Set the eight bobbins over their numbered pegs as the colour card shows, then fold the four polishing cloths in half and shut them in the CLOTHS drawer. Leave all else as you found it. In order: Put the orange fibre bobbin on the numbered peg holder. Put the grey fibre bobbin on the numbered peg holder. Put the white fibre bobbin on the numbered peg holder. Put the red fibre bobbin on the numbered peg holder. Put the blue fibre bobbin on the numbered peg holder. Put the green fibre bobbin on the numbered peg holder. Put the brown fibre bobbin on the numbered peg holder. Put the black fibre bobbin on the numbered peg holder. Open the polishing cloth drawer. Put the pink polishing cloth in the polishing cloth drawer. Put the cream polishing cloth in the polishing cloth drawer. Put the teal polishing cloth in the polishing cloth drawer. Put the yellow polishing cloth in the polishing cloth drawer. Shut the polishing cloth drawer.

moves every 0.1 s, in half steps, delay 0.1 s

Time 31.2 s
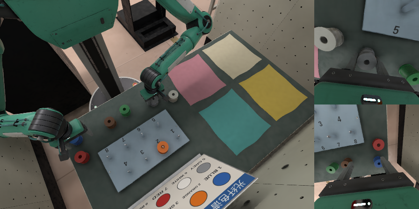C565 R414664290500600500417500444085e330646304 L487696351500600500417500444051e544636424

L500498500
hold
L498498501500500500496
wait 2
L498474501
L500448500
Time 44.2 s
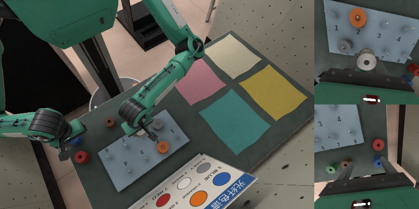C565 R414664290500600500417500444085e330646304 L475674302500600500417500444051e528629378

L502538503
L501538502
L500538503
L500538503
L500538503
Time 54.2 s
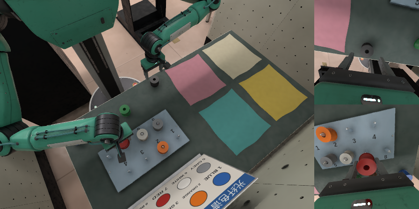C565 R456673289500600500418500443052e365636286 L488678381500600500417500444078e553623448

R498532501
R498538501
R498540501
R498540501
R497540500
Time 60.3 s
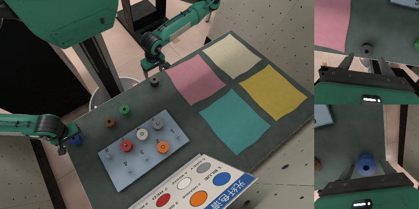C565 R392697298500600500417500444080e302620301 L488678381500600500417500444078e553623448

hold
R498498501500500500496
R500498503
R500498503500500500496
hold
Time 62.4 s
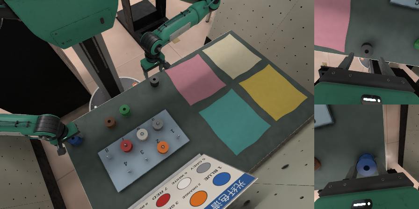C565 R391697298500600500417500444051e302620301 L488678381500600500417500444078e553623448

R500448503
R500438503
R507426502
R521420501
R550436502
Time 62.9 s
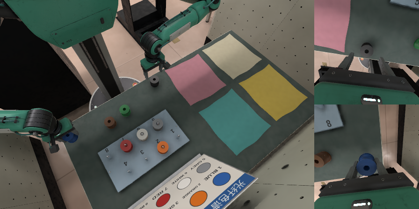C565 R393682298501600500417500444051e300615299 L488678381500600500417500444078e553623448

R579458504
R598480505
R604490503
R604496503
R602496504
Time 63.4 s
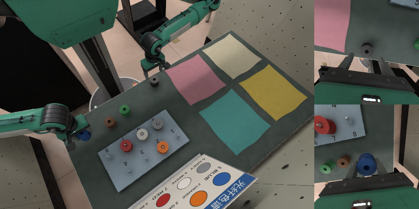C565 R415674298500600500417500444051e320628293 L488678381500600500417500444078e553623447

R602496507500498500500e613534483
R602494504
R601494503
R602496504e607496478
R601496505e604486477
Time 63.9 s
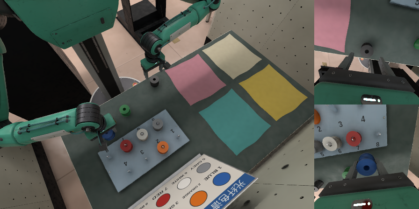C565 R442674299500600500418500443051e349637289 L488678381500600500417500444078e553623448

R601494503e604490490
R602496504
R599494504
R599494504
R601496503
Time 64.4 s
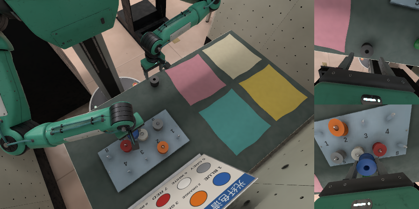C565 R468673299499600500418500443051e376635287 L488678381500600500417500444078e553623448

R601496503
R601494503
R599494504
R596496503
R589496504
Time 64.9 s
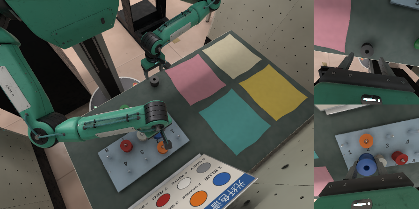C565 R495673300499600500418500443051e402631292 L488678381500600500417500444078e553623448

R578496503
R566496500e564466524
R554496501
R540496499
R527498502
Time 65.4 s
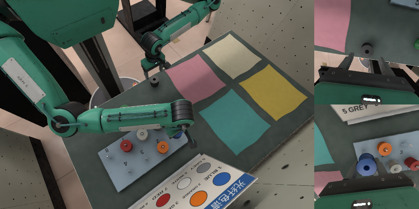C565 R514672300500600500418500443051e421623299 L488678381500600500417500444078e553623448

R513496500
hold
R497498500
hold
R497500500
R497508500
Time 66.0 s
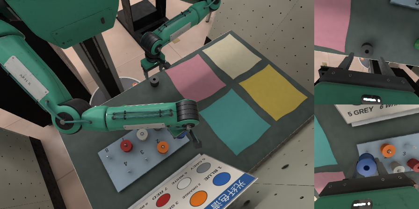C565 R517672300500600500418500443051e424622301 L488678381500600500417500444078e553623448

R496518501
R494530499
R496536498
R497538500
R497540500
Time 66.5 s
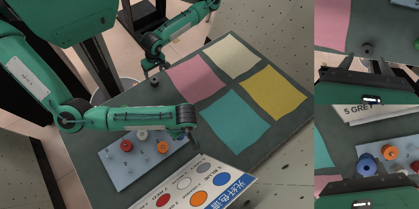C565 R517679299500600500418500443051e424624303 L488678381500600500417500444078e553623448

R496540501
R496540501
R498538501
R498538501
R498530501
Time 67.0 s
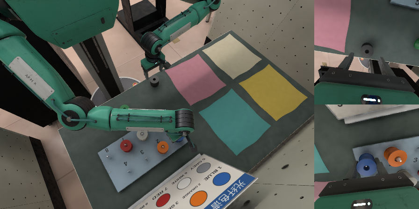C565 R517690299500600500418500443051e424627306 L488678381500600500417500444078e553623448

R497522500
R497508500
hold
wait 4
R494498499
hold
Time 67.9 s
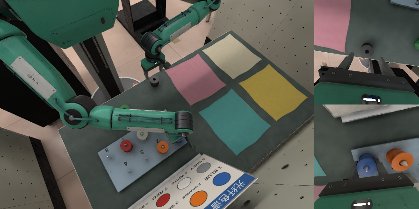C565 R517695299500600500418500443051e425628308 L488678381500600500417500444078e553623448

hold
hold
R498498501500500500517
hold
hold
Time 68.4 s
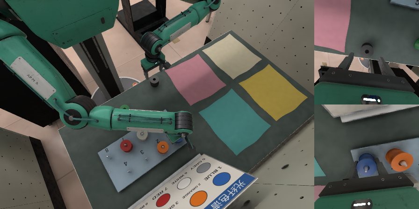C565 R517695299500600500418500443061e425629308 L488678381500600500417500444078e553623448

R496496501
hold
hold
hold
R497482500
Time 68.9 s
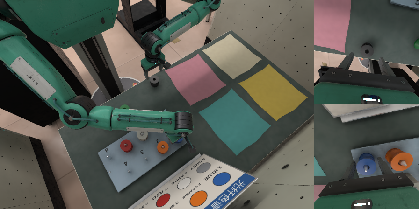C565 R517694299500600500418500443068e425629308 L488678381500600500417500444078e553623448

R497462500
R497440500e500480480
R491428505e496478475
R469428516e475492468
R444440529500500500503
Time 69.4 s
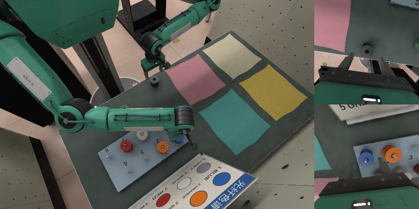C565 R516682300500600500418500443068e423626304 L488678381500600500417500444078e553623447

R422466540
R412488546
R405502551
R407504550501500502503
R405504551
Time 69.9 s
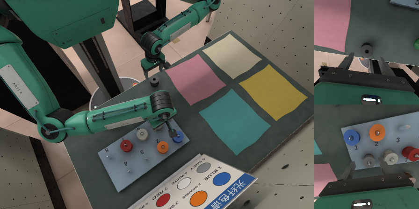C565 R496676311501600499418500443074e407633297 L488678381500600500417500444078e553623448

R406502548e430528491
R406502548e433510479
R407504550501502502504e435500472
R404504552e436502479
R405504551501500502500e440492476
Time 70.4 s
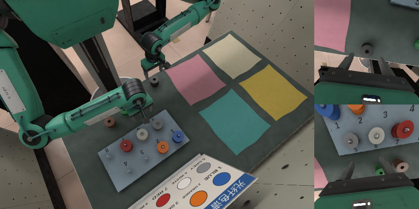C565 R472677324500600499417500444078e388639293 L488678381500600500417500444078e553623448

R405506551e438494480
R412514546e439506494
R430542537e443520509
R453568524500500500503e453524514
R475576514
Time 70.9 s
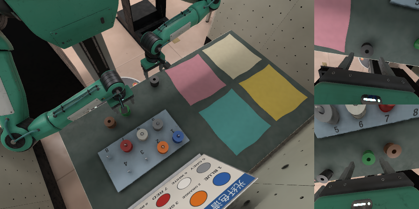C565 R451682335500600500417500444079e373640290 L488678381500600500417500444078e553623448

R491568505
R497552500
R498536501
R498518501
hold
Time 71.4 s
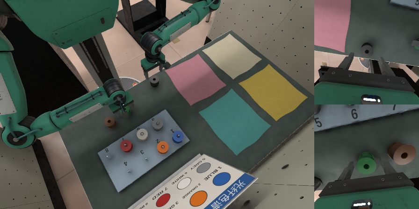C565 R450697336500600500417500444081e367644294 L488678381500600500417500444078e553623448

hold
hold
R498498501500500500496
hold
R498498501500500500496
hold
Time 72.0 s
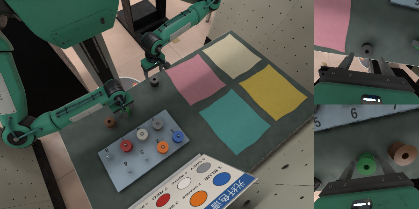C565 R450697336500600500417500444077e367645294 L488678381500600500417500444078e553623448

R498500501500500500496
hold
R497498500500500500496
hold
R498498501500500500496
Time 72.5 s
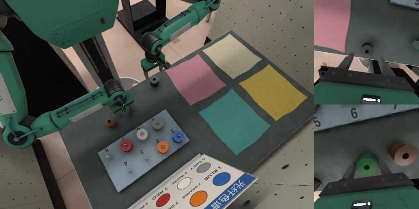C565 R450697336500600500417500444065e367645294 L488678381500600500417500444078e553623448

R498500501
R498500501500500500496
hold
R498498501500500500496
hold
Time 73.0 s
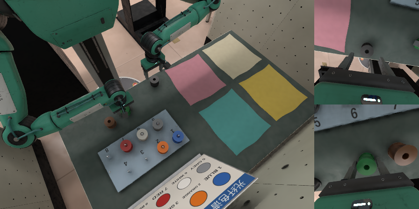C565 R450697336500600500417500444057e367645294 L488678381500600500417500444078e553623448

R497498500500500500496
hold
R498498501502500499496
R498498501
hold
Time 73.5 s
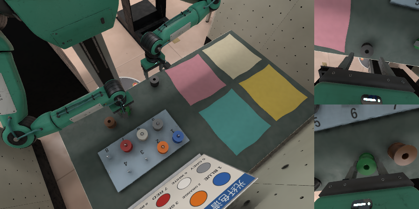C565 R450697336500600500417500444052e367645294 L488678381500600500417500444078e553623448

hold
R498480501
R498460501
R497436500
R499422498e520476480
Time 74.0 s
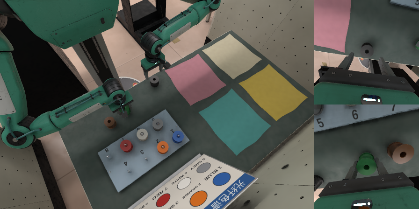C565 R450693336500600500417500444052e368644294 L488678381500600500417500444078e553623448

R506416482
R517424464
R529448439
R537472421
R542488411
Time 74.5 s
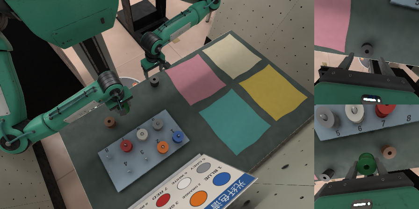C565 R453675329500600501417500444052e372637288 L488678381500600500417500444078e553623448

R542494411
R542494411
R542494411e518468481
R542494411497500500500
R542494411
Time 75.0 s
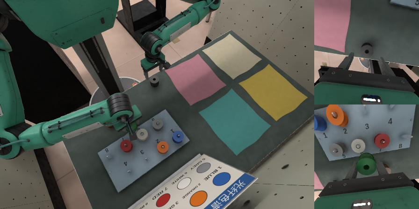C565 R465674305499600501417500444052e376630283 L488678381500600500417500444078e553623448

R542494414
R540494415
R537494421
R531494433
R523494449
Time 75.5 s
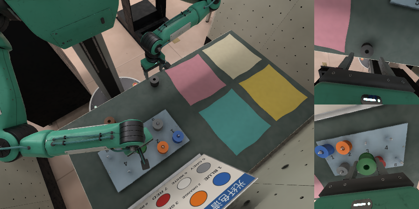C565 R476673282499600500417500444052e383623280 L488678381500600500417500444078e553623448

R516496465
R508498481
hold
hold
hold
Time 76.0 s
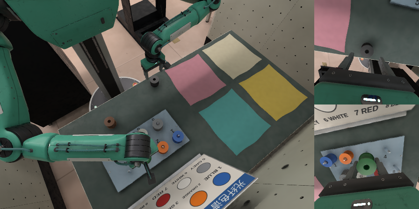C565 R480672274500600500417500444052e387621280 L488678381500600500417500444078e553623448

hold
R497508502
R498518504
R498528504e501506504
R497534502
R496538501
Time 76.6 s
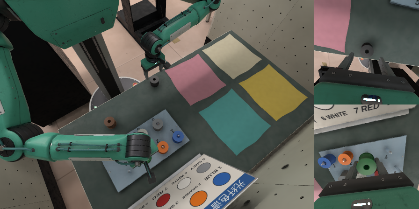C565 R480676274500600500417500444052e387622280 L488678381500600500417500444078e553623448

R498540501
R498540501
R498538501
R498538501
R498536501
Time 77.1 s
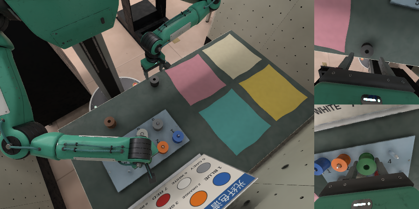C565 R480687274500600500417500444052e388626283 L488678381500600500417500444078e553623448

R497530502
R497520500
R497510500
hold
hold
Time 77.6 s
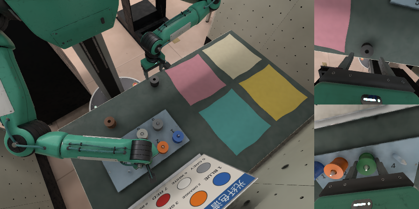C565 R480694274500600500417500444052e388629285 L488678381500600500417500444078e553623448

hold
R498498501500500500516
hold
hold
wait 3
R497480500
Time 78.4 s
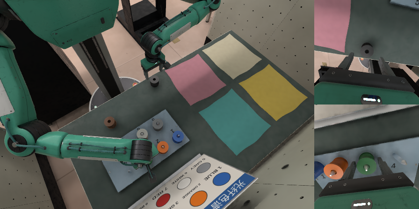C565 R480694274500600500417500444068e388629285 L488678381500600500417500444078e553623448

R497460502
R497438502e496476482
R491430507500500500503e491474479
R473432524e475482481
R450446544e456494486
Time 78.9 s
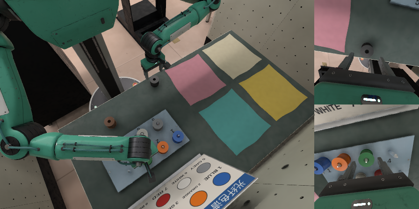C565 R479683275500600500417500444071e387625282 L488678381500600500417500444078e553623448

R433470557
R426492565502500499503
R424502569
R423504570
R423504570
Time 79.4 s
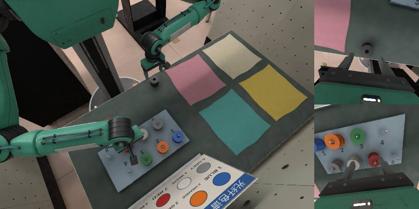C565 R464676289501600500417501444074e371627280 L488678381500600500417500444078e553623448

R423504570501500502504e444510506
R424502569
R423502570
R426506571
R429514565
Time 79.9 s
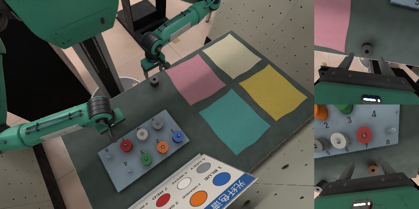C565 R444677307501600500417500444078e356630282 L488678381500600500417500444078e553623448

R442540553
R460564536500500500503
R479574519e481518518
R493570508
R498556501
